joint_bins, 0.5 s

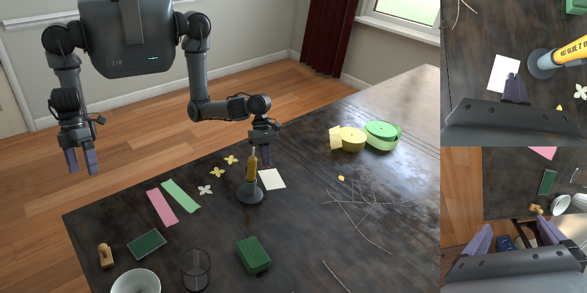R joints 10 0 -1 133 0 -115 56, 468 -238 174, 46 0 -89, 72 58 38, 94. L joints 10 -4 14 115 29 -96 135, 519 354 75, 50 -2 -87, -4 -100 0, 2. Torso joints 338. Base. Camera 1293 -119 828, -74 28 -61, 35 94 1

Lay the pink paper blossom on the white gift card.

128 128 127 128 128 128 129 255 137 111 150 96 127 163 114 7 128 128 128 128
